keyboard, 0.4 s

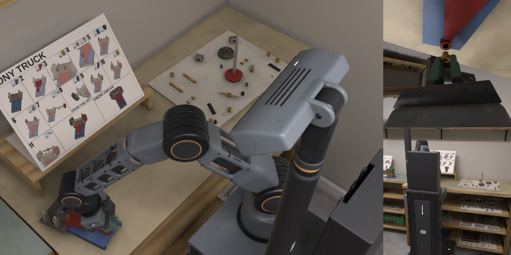R -226 1114 610, 35 94 2, -6 0 100, 16. Base. Camera 1186, 0 76 65, 100 0 0

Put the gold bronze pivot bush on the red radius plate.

> a4 f2 w1 l2 x16
